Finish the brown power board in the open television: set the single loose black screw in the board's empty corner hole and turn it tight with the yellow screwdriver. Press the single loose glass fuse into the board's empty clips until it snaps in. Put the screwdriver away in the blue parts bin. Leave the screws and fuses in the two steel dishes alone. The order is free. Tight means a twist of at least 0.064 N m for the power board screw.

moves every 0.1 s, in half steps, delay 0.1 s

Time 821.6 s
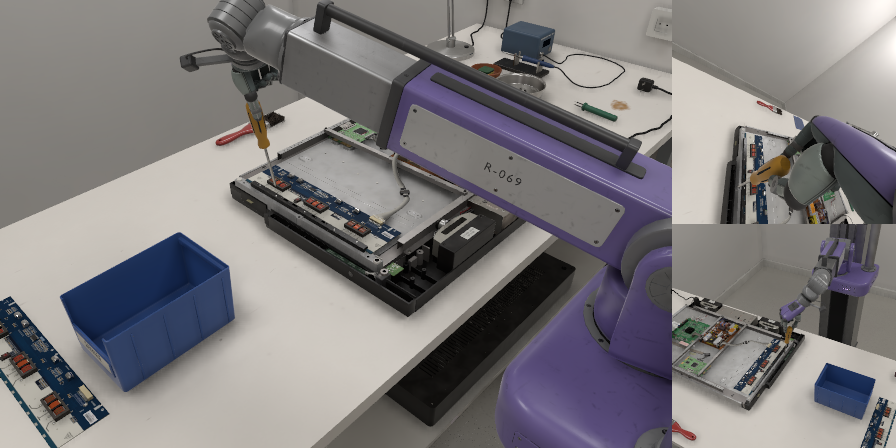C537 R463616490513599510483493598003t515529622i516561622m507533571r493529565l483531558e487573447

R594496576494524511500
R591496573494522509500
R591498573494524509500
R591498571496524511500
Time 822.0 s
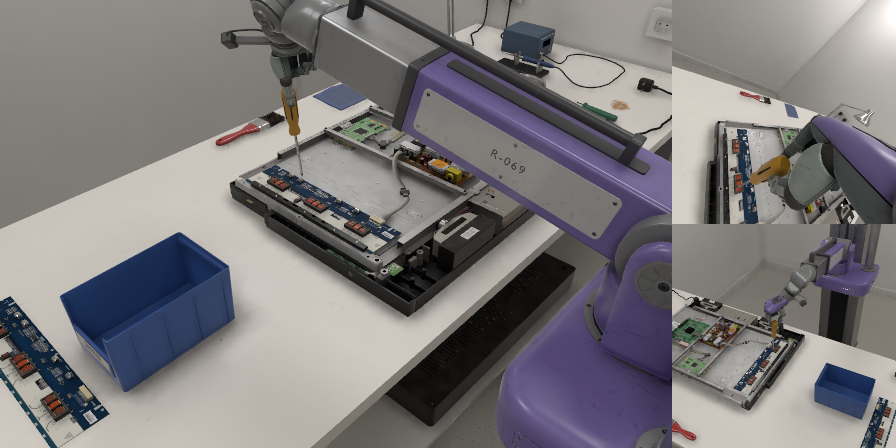C537 R481616506506600503500497600003t515529622i516561622m507533571r493529565l483531558e502572462

R590498567496524509500
R591498564497524507500
R593500562498526502500
R594500560500528500500
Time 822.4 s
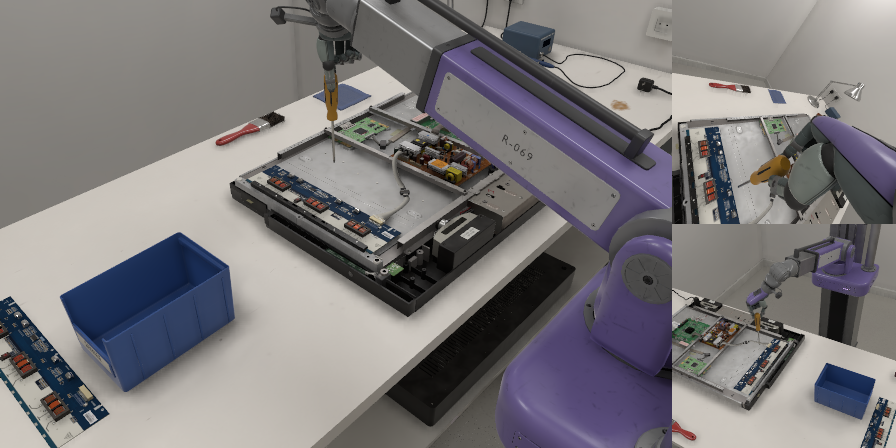C537 R500616520500600500518500598003t515529622i516561622m507533571r493529565l483531558e516572475

R596500559502530500500
R596500555502530500500
R598502555502528498500
R598502555500528498500
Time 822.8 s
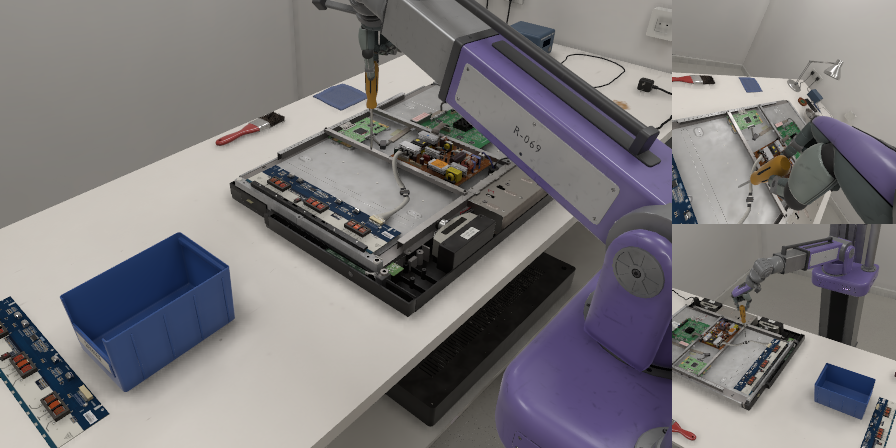C537 R520616533499600500539500592003t515529622i516561622m507533571r493529565l483531558e528572486

R597502553500530498500
R597502551502530498500
R594502546502532500500
R593504542502536500500
